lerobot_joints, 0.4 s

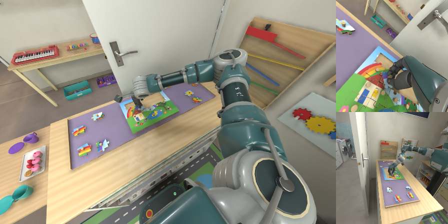R joints 94 46 -109 107 52 -60 74, 580 -128 44, -2 -1 -100, 100 2 -2, 4, tips 15 37 125, 24 57 125, 7 56 126, -10 40 62, -21 40 56. Torso joints 616. Base. Camera 118 -43 534, 53 -33 -78, -53 -85 0
{"j1.pos": 94.1, "j2.pos": 46.4, "j3.pos": -108.6, "j4.pos": 107.2, "j5.pos": 51.8, "j6.pos": -60.2, "j7.pos": 74.0, "grip.pos": 4, "thumb_x.pos": 15.1, "thumb_y.pos": 37.2, "thumb_z.pos": 124.7, "index_x.pos": 23.8, "index_y.pos": 56.6, "index_z.pos": 125.2, "middle_x.pos": 6.8, "middle_y.pos": 56.0, "middle_z.pos": 125.6, "ring_x.pos": -10.1, "ring_y.pos": 40.3, "ring_z.pos": 61.5, "little_x.pos": -21.1, "little_y.pos": 40.1, "little_z.pos": 55.8, "t1.pos": 615.7, "forward.pos": 0.0, "left.pos": 0.0, "turn_left.pos": 0.0}

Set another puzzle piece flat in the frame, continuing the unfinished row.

{"j1.pos": 93.2, "j2.pos": 46.4, "j3.pos": -108.7, "j4.pos": 106.9, "j5.pos": 50.9, "j6.pos": -59.7, "j7.pos": 74.3, "grip.pos": 0, "thumb_x.pos": 15.4, "thumb_y.pos": 42.6, "thumb_z.pos": 122.9, "index_x.pos": 23.8, "index_y.pos": 54.9, "index_z.pos": 124.9, "middle_x.pos": 6.6, "middle_y.pos": 53.0, "middle_z.pos": 124.4, "ring_x.pos": -10.2, "ring_y.pos": 40.1, "ring_z.pos": 62.0, "little_x.pos": -20.5, "little_y.pos": 39.6, "little_z.pos": 55.9, "t1.pos": 615.7, "forward.pos": 0.0, "left.pos": -0.1, "turn_left.pos": 0.0}
